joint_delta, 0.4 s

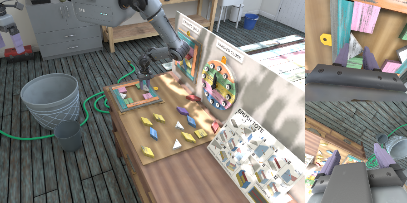R joints 129 11 -119 83 -75 41 158, 529 -77 635, 0 0 -100, 0 -100 0, 94. L joints -16 36 -109 94 50 -53 -68, -161 157 70, 1 -1 -100, 74 -67 1, 39. Torso joints 754. Base. Camera 1057 757 1034, -71 -31 -63, -41 91 1

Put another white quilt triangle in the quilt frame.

L499500505494491509511489 B500500500
